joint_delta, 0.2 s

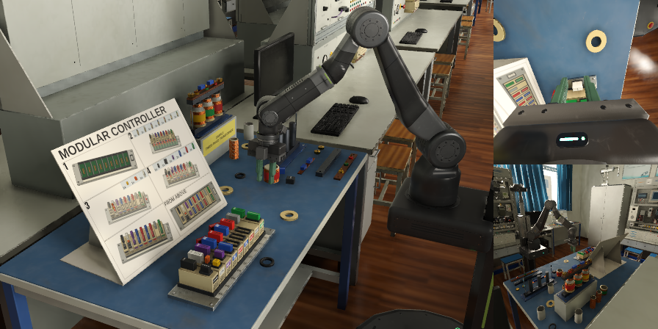R joints -29 42 83 5 52 119, 544 214 144, 1 9 -100, -100 5 0, 31. Torso joints 488. Base. Camera -96 1613 886, 41 -81 -41, -89 -45 -1

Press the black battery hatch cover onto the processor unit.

R562480540496469599500 B500500500
